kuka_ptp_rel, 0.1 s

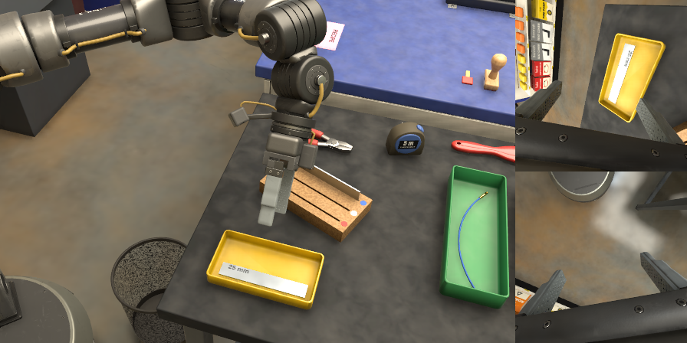R joints 146 -12 -118 81 -56 60 -172, 453 63 1143, 0 0 -100, 0 100 0, 110. L joints -7 93 20 80 -77 32 134, 449 614 984, 46 -46 -77, -54 54 -64, 110. Torso joints 648. Camera 904 334 1622, -61 33 -72, 47 88 1

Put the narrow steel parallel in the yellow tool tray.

END
